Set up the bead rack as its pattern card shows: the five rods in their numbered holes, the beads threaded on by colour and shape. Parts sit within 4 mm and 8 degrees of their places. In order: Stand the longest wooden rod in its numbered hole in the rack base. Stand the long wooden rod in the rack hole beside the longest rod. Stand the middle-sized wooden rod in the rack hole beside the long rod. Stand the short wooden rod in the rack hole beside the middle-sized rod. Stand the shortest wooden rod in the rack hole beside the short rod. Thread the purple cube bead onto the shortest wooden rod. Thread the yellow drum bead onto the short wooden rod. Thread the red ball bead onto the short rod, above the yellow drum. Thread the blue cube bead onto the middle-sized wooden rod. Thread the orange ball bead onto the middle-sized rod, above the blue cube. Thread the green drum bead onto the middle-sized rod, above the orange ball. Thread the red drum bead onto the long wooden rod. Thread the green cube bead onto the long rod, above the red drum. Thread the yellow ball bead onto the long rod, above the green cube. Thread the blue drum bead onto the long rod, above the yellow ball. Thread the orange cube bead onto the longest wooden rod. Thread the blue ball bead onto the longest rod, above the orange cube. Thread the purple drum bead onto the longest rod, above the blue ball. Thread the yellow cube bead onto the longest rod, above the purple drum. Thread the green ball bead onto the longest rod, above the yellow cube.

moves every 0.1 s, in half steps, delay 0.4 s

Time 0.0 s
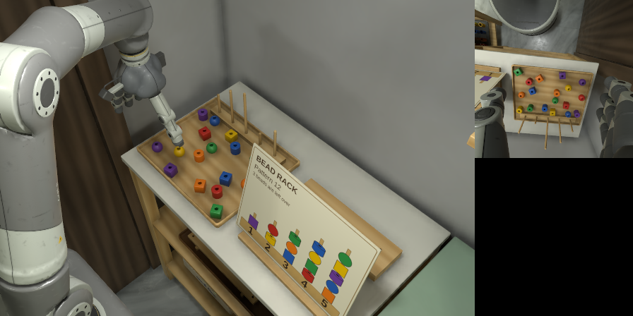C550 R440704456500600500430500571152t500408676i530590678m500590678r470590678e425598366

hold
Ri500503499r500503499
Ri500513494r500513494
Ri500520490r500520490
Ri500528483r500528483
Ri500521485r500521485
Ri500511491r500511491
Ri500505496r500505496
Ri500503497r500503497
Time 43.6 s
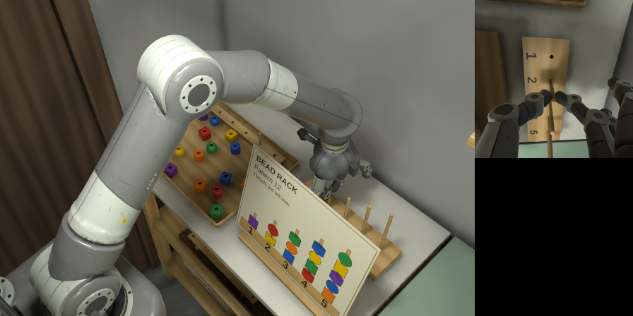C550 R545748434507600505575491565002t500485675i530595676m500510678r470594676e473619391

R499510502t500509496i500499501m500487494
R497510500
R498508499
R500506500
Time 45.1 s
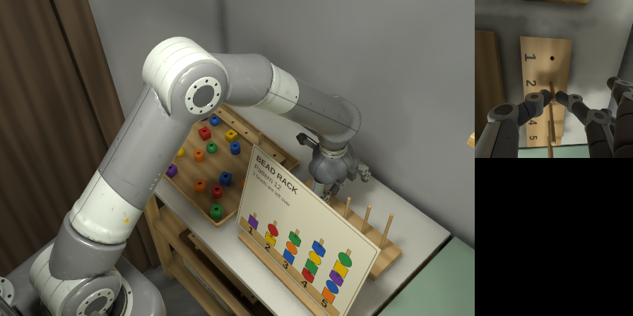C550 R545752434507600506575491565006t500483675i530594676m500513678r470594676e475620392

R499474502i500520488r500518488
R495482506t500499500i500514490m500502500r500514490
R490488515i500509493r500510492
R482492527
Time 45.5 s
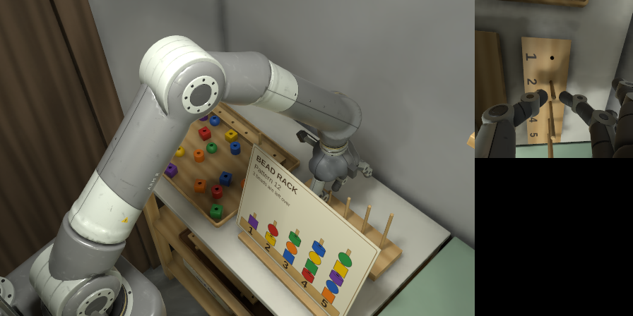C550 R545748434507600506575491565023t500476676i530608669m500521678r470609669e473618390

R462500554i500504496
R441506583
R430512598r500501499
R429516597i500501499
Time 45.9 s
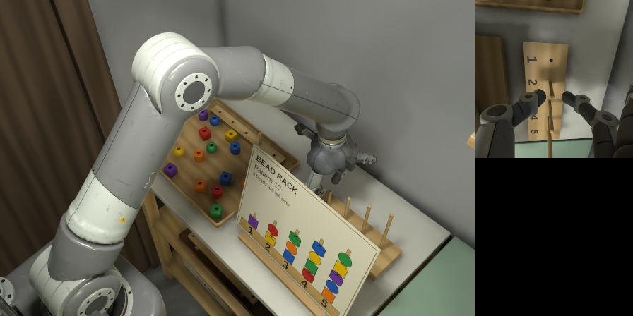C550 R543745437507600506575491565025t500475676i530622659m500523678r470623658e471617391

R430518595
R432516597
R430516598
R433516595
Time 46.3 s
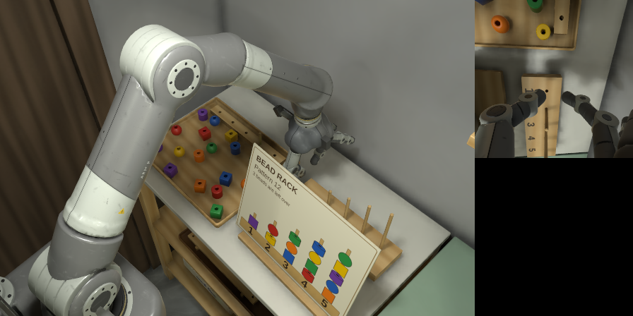C550 R528748457507600505575492565025t500475676i530624657m500523678r470624657e465620401

R439514582
R448512568
R464508549
R477506533
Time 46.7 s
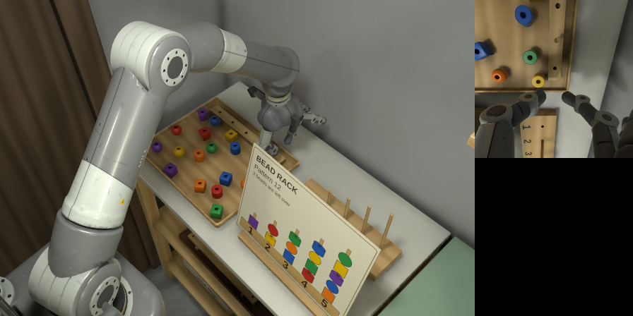C550 R513751479507600505575492565025t500475676i530624657m500523678r470625657e458626412

R489504519
R493502512
hold
R496498502
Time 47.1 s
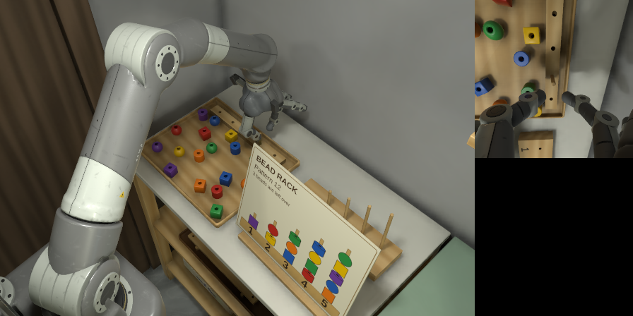C550 R505753490507600505575492565025t500475676i530624657m500523678r470625657e454630418

R500498500
hold
hold
hold
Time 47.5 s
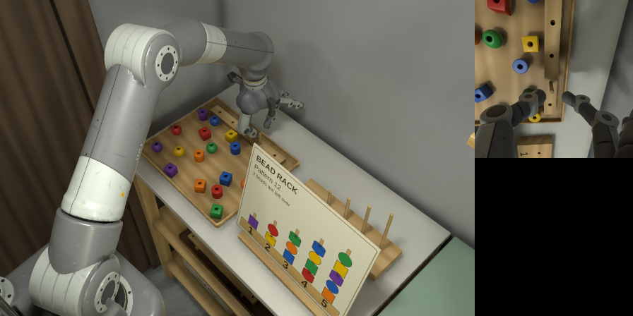C550 R504753492507600505575491565025t500475676i530624657m500523678r470625657e454631419

R498516499t500504500m500495500
R498530499e500514513
R500532500t500504500m500495500e501516511
R500522500t500504500m500495500e502510507
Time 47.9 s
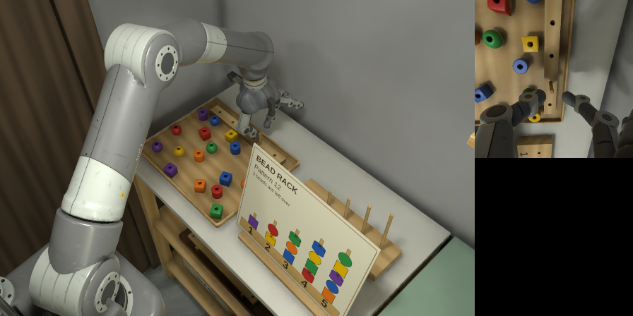C550 R504753492507600505575491565025t500475676i530624657m500523678r470625657e454631418

R501512498t500504500m500495500e502506504
R500506500t500504500m500495500e502502501
Rt500504501m500494500e500502500
Rt500504501m500494500
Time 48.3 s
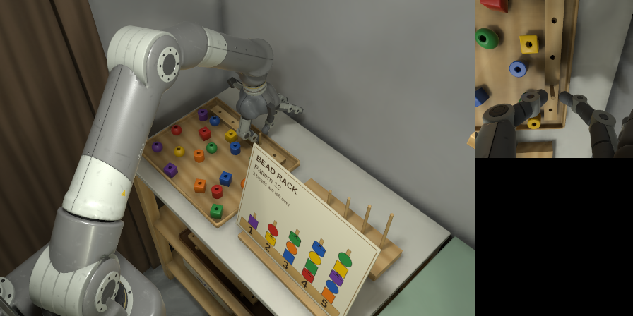C550 R504759492507600505575491565015t500479676i530624657m500518678r470625657e454634421

Rt500505500m500494500
Rt500502499m500496498
R501498498t500505497i500496503m500491495r500496504
R501494498t500509496i500493506m500486493r500493506
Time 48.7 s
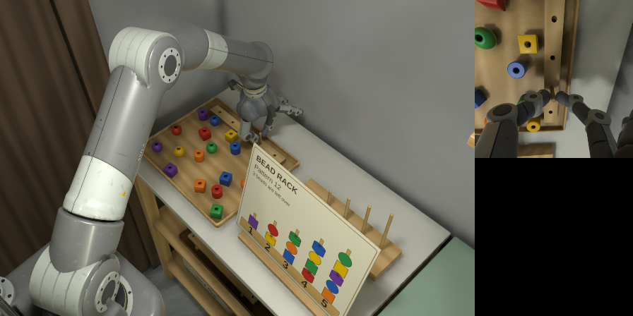C550 R504760492507600506575491565006t500483676i530624657m500512679r470625657e454634421

R498486499i500492506m500486493r500493506
R498478499t500510496i500492506m500486494r500492506
R500470500i500492506r500492506
R504466495i500492505r500492506
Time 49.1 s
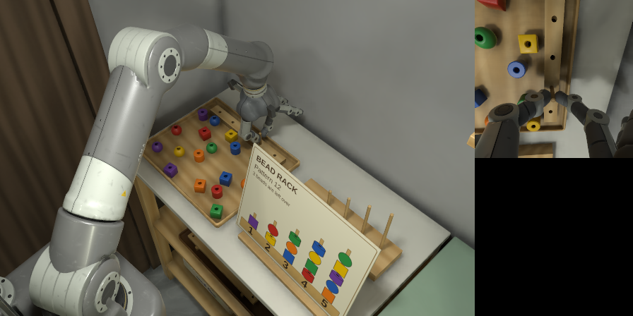C550 R504760492507600506575491565003t500484676i530621660m500510678r470622660e454634421

R520474473i500492505r500492505
R539484444i500492505r500492505
R554486423i500492505r500493504
R561486412i500492504r500493504
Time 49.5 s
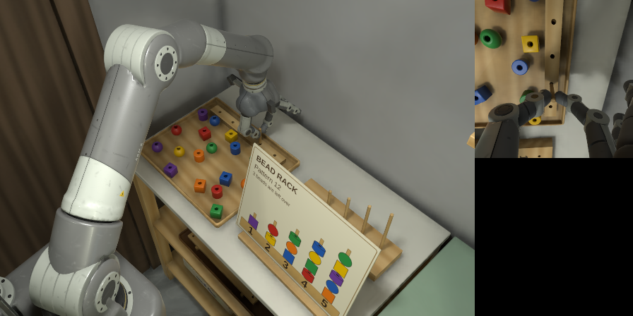C550 R504754491507600506575491565003t500484676i530611667m500510678r470612667e453631418

R565484403i500491504r500494503
R568484400499500502500
R569488399i500496502r500496502
R568494400
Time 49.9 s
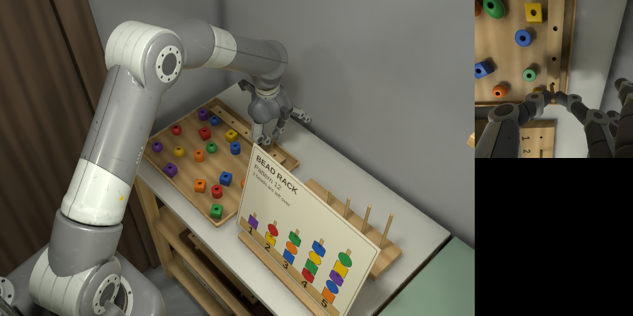C550 R515750476507600506575491565003t500484676i530601673m500510678r470603673e458624410

R562504411r500496501
R549512429
R529516456
R514514480
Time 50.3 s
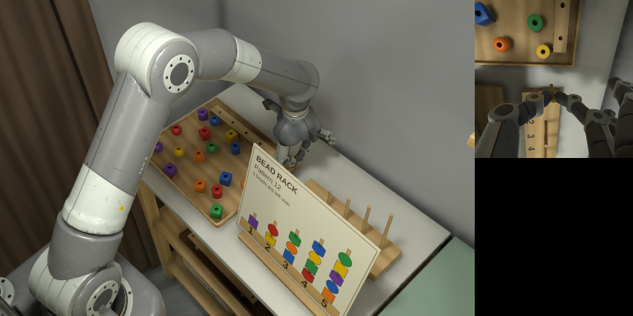C550 R530748454506600506575492566003t500484676i530595676m500510678r470598675e465619399

R504510495
R501508498
hold
hold
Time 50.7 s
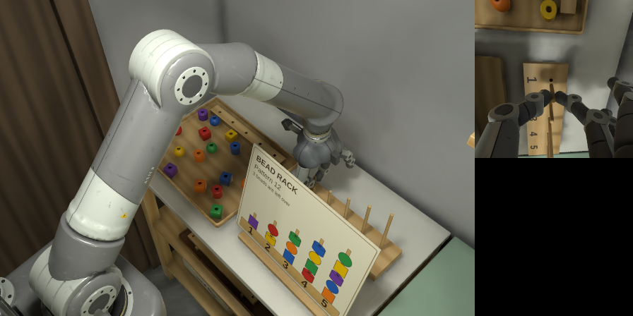C550 R537751443506600506575492566003t500484676i530594676m500510678r470595676e470619395

R500500500
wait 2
R499502502
R496504505
R495506506
R495506506
R495508506
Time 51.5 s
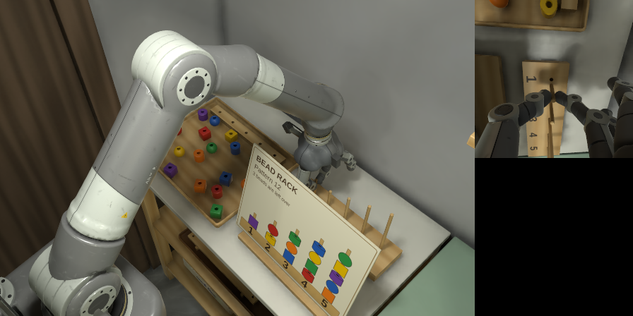C550 R537752443506600505575492565003t500484676i530594676m500510678r470595676e470620396

R496508505
R499508502
R500506500
R500504500
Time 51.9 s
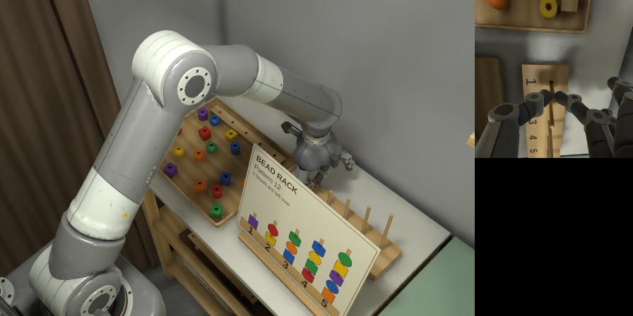C550 R536753444506600505575492565003t500484676i530594676m500510678r470595676e470621397

R500504500
R500504500
R500506500
R500508500
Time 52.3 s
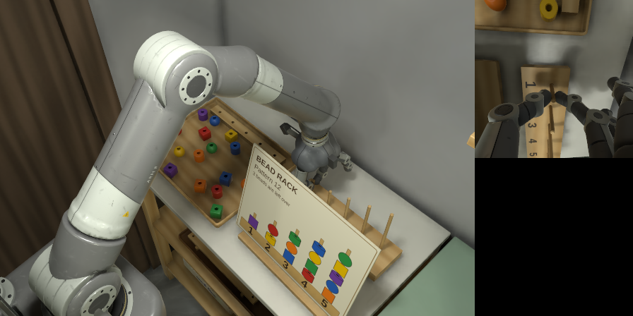C550 R536755445506600505575492565003t500484676i530594676m500510678r470595676e471621397

R498508499
R498508499
R500510500
R500510500
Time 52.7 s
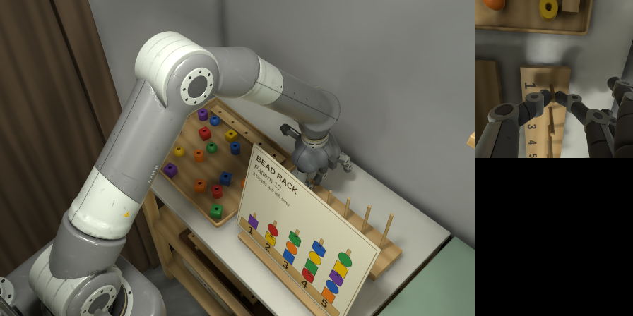C550 R536756445506600505575492565003t500484676i530594676m500510678r470595676e471622398

R500510500
R500508500
R500506500
hold
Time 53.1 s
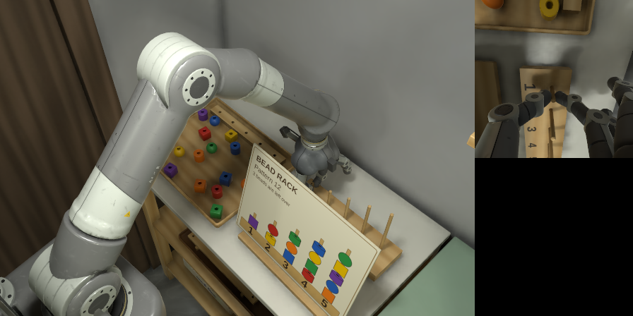C550 R536758445506600505575492565003t500484676i530594676m500510678r470595676e472623398

hold
Rt500506498m500491497
R500500500t500501499m500498499
Rt500499500m500501500
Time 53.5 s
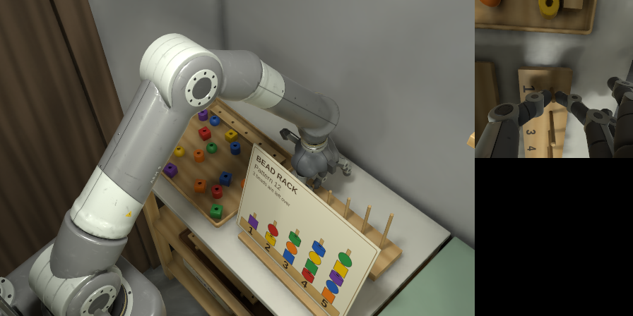C550 R536759445506600505575492565002t500485675i530594676m500510678r470595676e472624398

R500500500t500497500m500502500
R498496499t500496500m500503500
R498488499t500494500i500504498m500507500r500504498
R500474500t500487500i500515492m500515500r500516491
R499464502t500485500i500517491m500518500r500520489
R496466505500502500500i500520487r500516490
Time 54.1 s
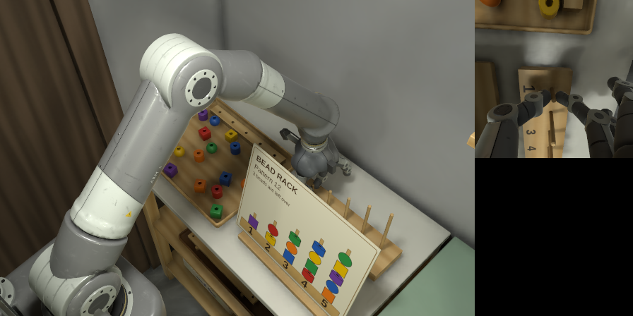C550 R536759444506600505575492565007t500482676i530594676m500513678r470595676e472623398

R489472509500506500500i500516489m500507500r500514490
R476480522500512500500i500511492r500510493
R459484536500520500500i500507495r500507495
R434494557499530502500r500504497
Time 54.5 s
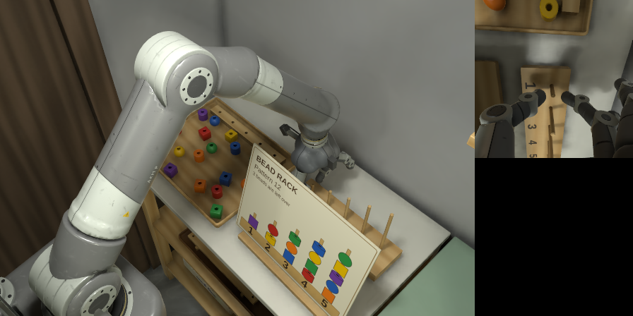C550 R536753445506600506575492565035t500470676i530609668m500528678r470611667e470620396

R414506569499540502500
R400514570499544502500i500501499
R395516563500546500500i500502498
R391516555500546500500
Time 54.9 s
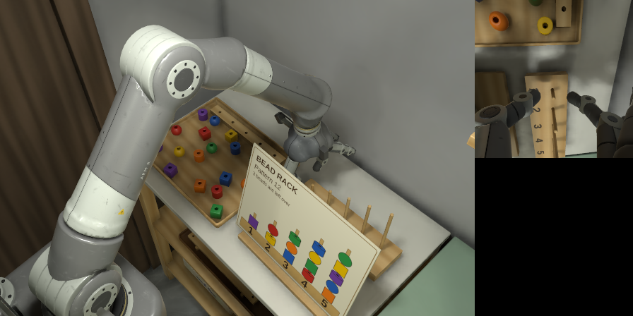C550 R529749451507600505583491555043t500466676i530624658m500532678r470623658e462618400

R389516548499546502500e421506538
R386516540500548503500i500503497
R383518530502548501500
R382518519500546500500
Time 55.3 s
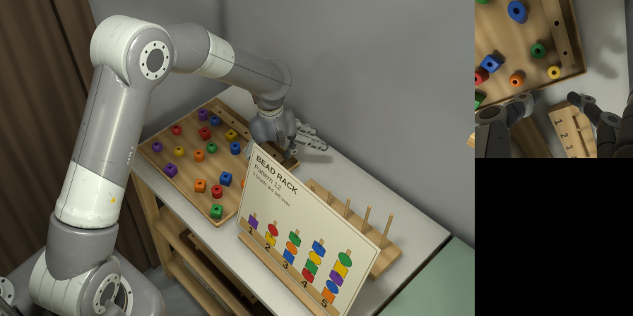C550 R506752465507600502597492524044t500465676i530623659m500532678r470625657e447620410

R380516512499546502500
R377516504500546503500
R382516497502544501500
R397514489500538500500
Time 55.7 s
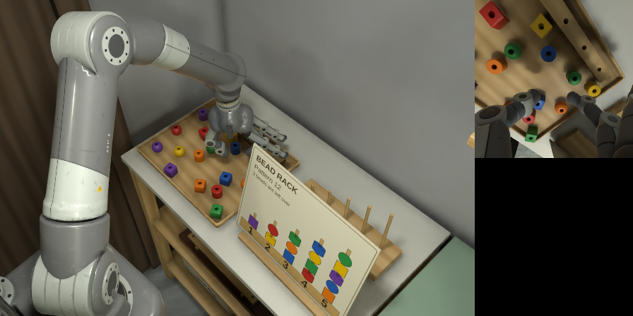C550 R481756473507600500599493487044t500465676i530622659m500532678r470625657e429621415

R414512488499530502500
R438508490500522503500
R460506492502514501500
R477504494500508500500
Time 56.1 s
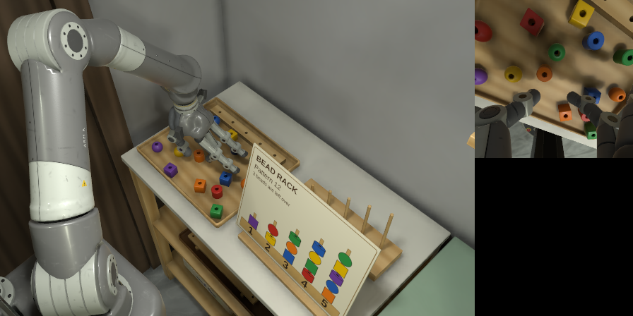C550 R454759474505600498589494454044t500465676i530622659m500532678r470625657e413620415

R487502497499504502500
R493500499
hold
R500500500500500500500
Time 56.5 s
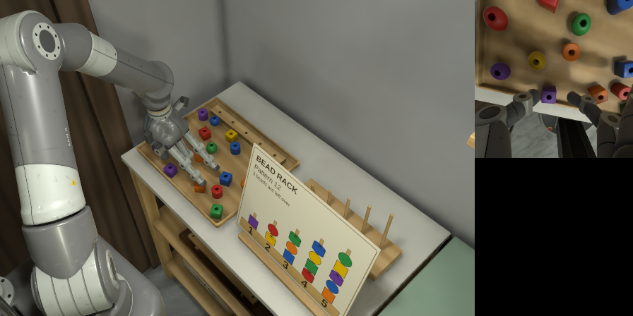C550 R442761471505600498581495441044t500465676i530622659m500532678r470625657e406620413

hold
R503502500t500504500i500503498m500495500
R501514498t500505500
R501528498m500495500
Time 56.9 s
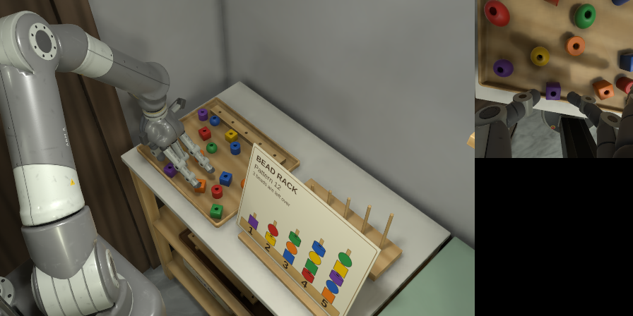C550 R441761471504600497580495440044t500465676i530622659m500532678r470625657e406620413

R500528500t500505500m500495500
R500522500t500504500m500495500
R498512499t500504500m500495500
R500506500t500504500m500495500
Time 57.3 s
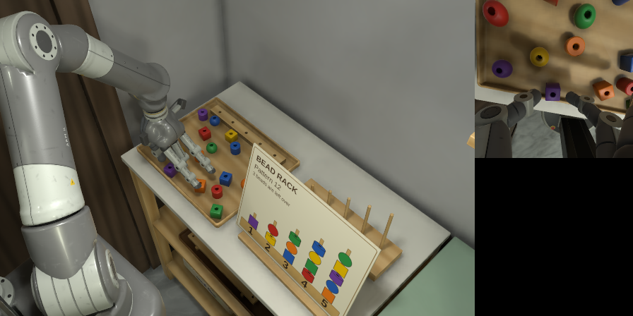C550 R441764471504600497580495440036t500469676i530624658m500528678r470625657e407622415

Rt500504500m500495500
Rt500501500m500497499
R501498498t500504499i500496503m500492497r500498502
R501494498t500508497i500493506m500486494r500493506
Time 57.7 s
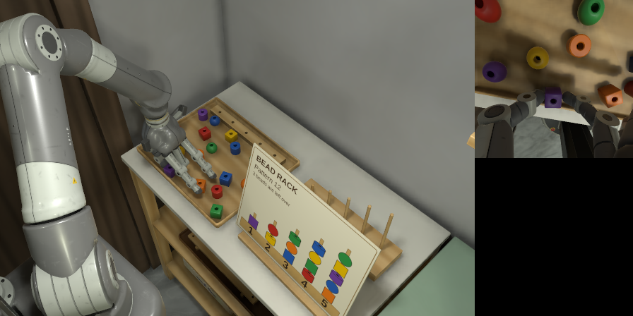C550 R441768471504600497580495440027t500473676i530625657m500523678r470625657e407624417

R500482500t500509497i500492506m500485495r500491508
R500470500t500510497i500492506r500491507
R504466501500498500500i500492506r500492506
R514468502500494500500i500492505m500486495r500493505
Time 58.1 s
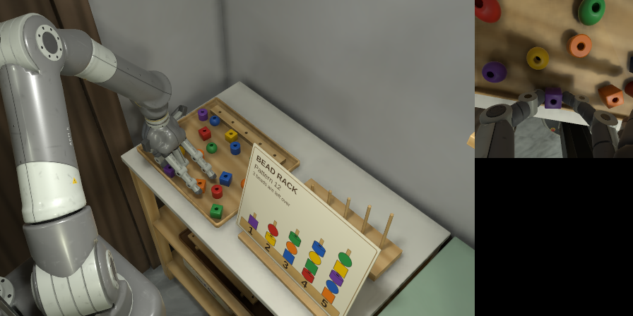C550 R441768471504600497580495440024t500474676i530622659m500521678r470624658e407623417

R538468508500486500500i500492505
R562466510500478500500i500492505
R590468511500470500500i500492505r500501499
R611472507500462500500i500492504
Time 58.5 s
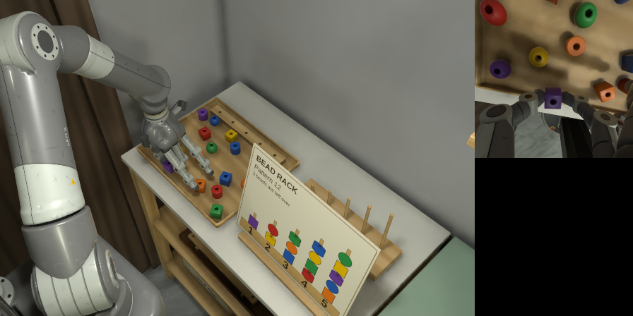C550 R442761471504600497581495441023t500475676i530613666m500521678r470610669e407620413

R621478502500456500500i500492504
R623484496500454500500i500493503
R624488486500454500500
R623490478500454500500
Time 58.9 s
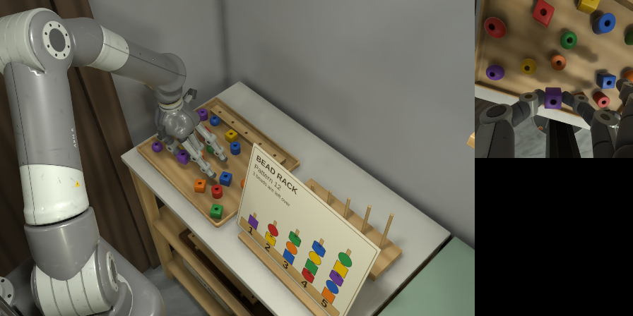C550 R458754473505600499590495458023t500475676i530603672m500521678r470605672e419618413

R621492468500454500500
R617492460501452498500
R614494452501452498500
R610492446500454500500
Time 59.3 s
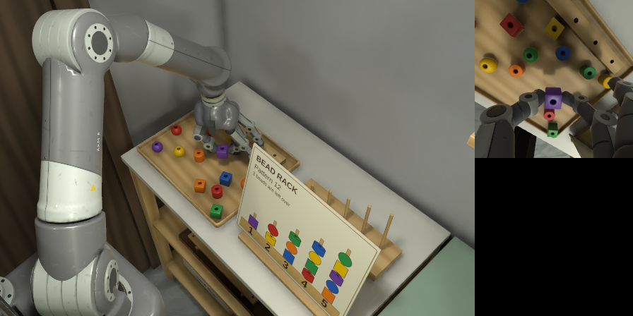C550 R485751472505600500600495492023t500475676i530595676m500521678r470603673e437618412

R605494437500456500500
R601494433501456498500
R585494436501462498500
R569494443500470500500
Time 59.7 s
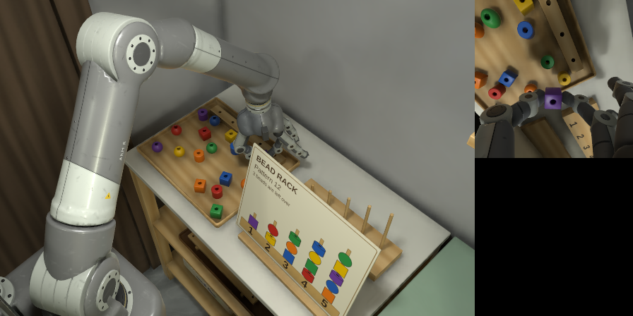C550 R511750462505600502596495528023t500475676i530595676m500521678r470603674e454619406

R549496457500478500500
R531498469500486500500
R518500481498492499500
R511500491498496499500
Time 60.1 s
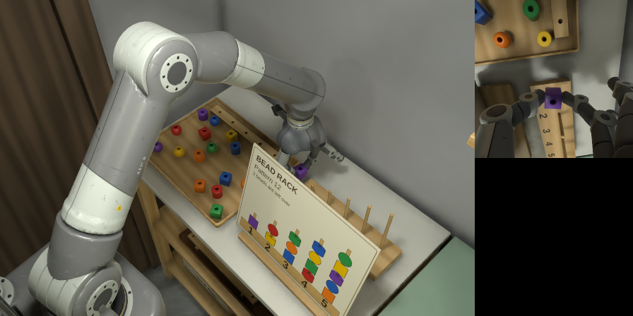C550 R531748448504600503582495556023t500475676i530595676m500521678r470603674e467619398

hold
R501500498500498500500
hold
hold
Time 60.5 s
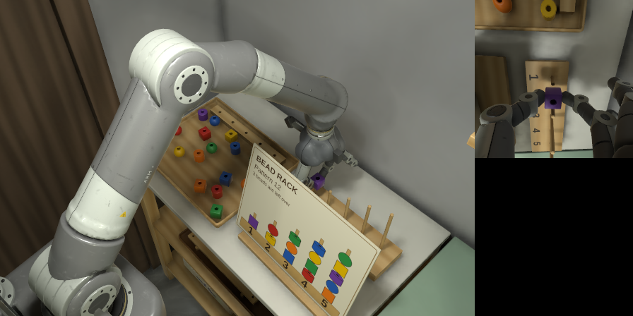C550 R538748442504600503576495565023t500475676i530595676m500521678r470603674e470619396

R489504509
R482508519
R484510516
R492512509
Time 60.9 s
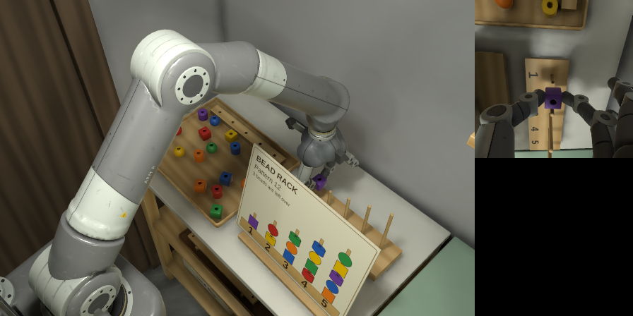C550 R538748442504600503575495565023t500475676i530595676m500521678r470603674e470619395

R497512503
R499512502
R499512502
R500514500
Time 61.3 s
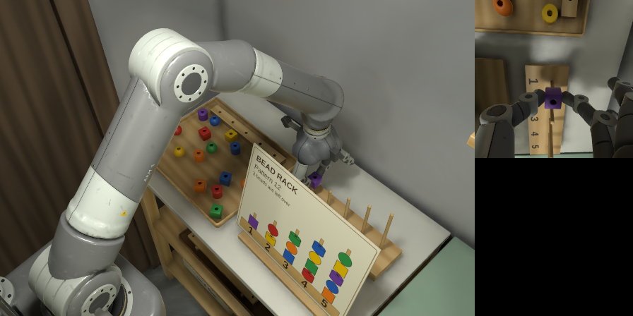C550 R535750445504600503575495565023t500475676i530595676m500521678r470603674e469620397

R500524500
R500532500
R500534500
R501530498
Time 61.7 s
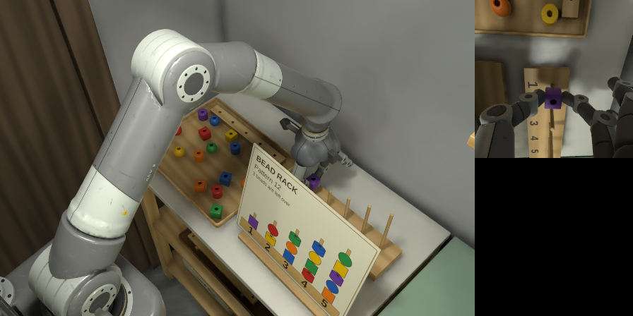C550 R535753445504600503575495565023t500475676i530595676m500521678r470603674e470622398

R501520498
R500510500
hold
hold
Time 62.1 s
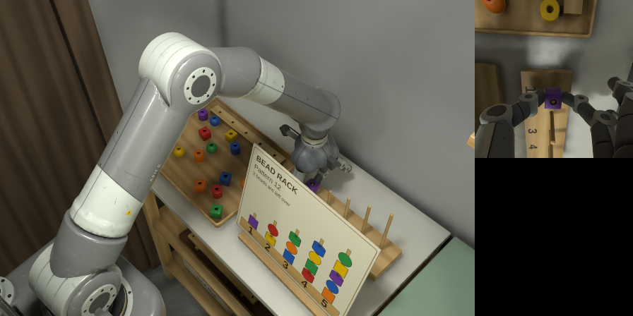C550 R535759445504600503575495565023t500475676i530595676m500521678r470603674e473625400

Rt500507498m500489497r500504498
R498502499t500502499m500496499r500501499
Rt500499500m500501500r500499500
R500500500t500498500m500502500r500499501
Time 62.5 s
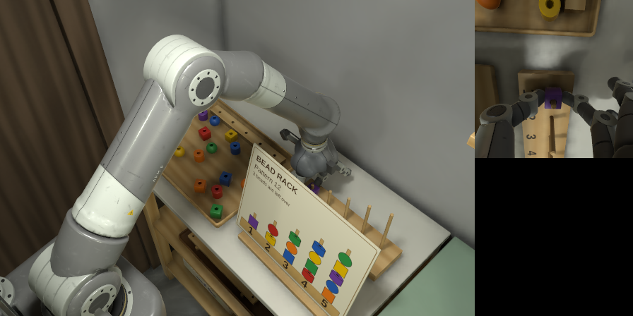C550 R535762445504600503575495565023t500475676i530595676m500521678r470603674e473626401

R500496500t500496500m500503500r500496502
R500490500t500495500m500504500
R500482500t500491500i500513493m500510499r500511493
R500480500t500493500i500517491r500516490
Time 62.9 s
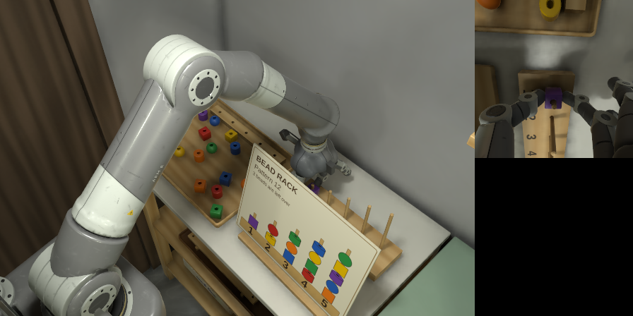C550 R535762445504600503575495565026t500474676i530595676m500523678r470603673e473626401

R499484502i500521488m500506500r500518487
R497490503500502500500i500514491r500512491
R495492506500504500500i500512491r500509492
R489494509500508500500i500508493r500507493
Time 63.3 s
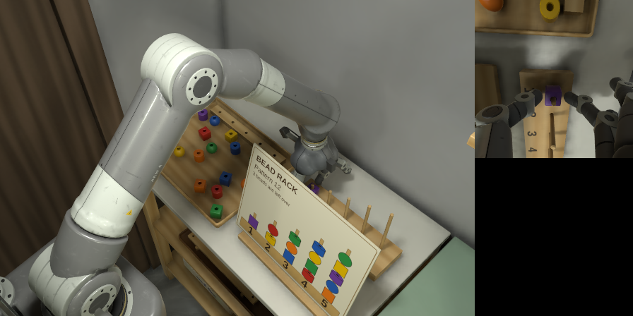C550 R535758445504600504575495565042t500466676i530605671m500531678r470610669e472624400

R475496523500516500500
R459500539500524500500r500503498
R450506550500530500500
R449512551500532500500
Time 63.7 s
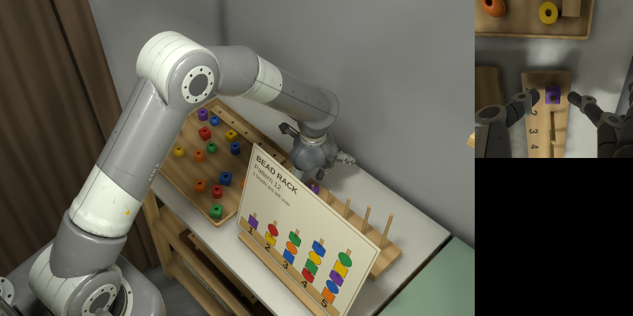C550 R534757447504600503578495563046t500464676i530622659m500533678r470622659e470623400

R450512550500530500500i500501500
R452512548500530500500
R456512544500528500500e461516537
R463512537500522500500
